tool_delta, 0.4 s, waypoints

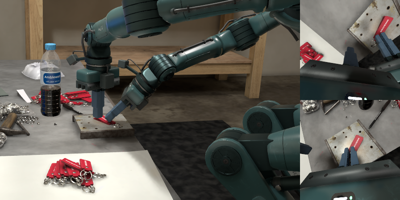R -91 442 1303, -68 74 4, 6 0 100, 6. L -117 400 1201, 1 100 0, 68 0 73, 0. Camera 484, 2 28 96, 100 -5 0

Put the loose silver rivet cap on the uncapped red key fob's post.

R500501500500500500515 L500500500500500500501
